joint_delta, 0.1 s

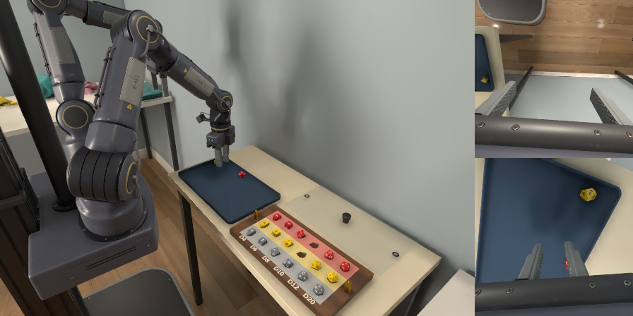R joints -56 59 -44 95 25 48 70, 452 -9 848, 0 -1 -100, 89 47 -1, 32. L joints -12 2 -20 103 -20 73 -3, 371 330 1038, 0 0 -100, 0 100 0, 110. Torso joints 486. Base. Camera 32 -793 1363, 46 74 -49, 84 -53 -2

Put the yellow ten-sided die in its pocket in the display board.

R477563494412540548629500 L500500500500501500500500 B500500500
